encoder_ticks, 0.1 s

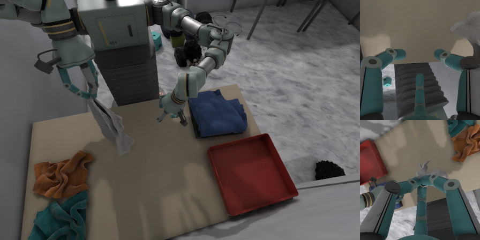R joints 138 21 -104 82 -101 103 -8, 546 -94 470, 44 3 -90, -74 -56 -38, 3, tips 0 -6 146, 11 4 144, -7 9 145. L joints 100 32 -90 83 -98 105 -31, 527 116 217, -15 -32 -94, 66 -74 15, 59, tips 0 37 147, 32 -18 146, -32 -19 147. Torso joints 309. Base. Camera 886 49 897, -41 16 -90, 27 96 5
3621,2290,861,2983,904,3225,1953,3,0,-6,146,11,4,144,-7,9,145,3180,2418,1026,2996,937,3242,1695,59,0,37,147,32,-18,146,-32,-19,147,309,0,0,2048

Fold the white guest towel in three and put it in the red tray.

3623,2285,856,2974,916,3227,1833,24,0,20,128,-16,-9,123,19,-11,121,3150,2436,1065,2969,985,3230,1721,59,0,38,147,33,-19,147,-33,-19,147,309,0,0,2048
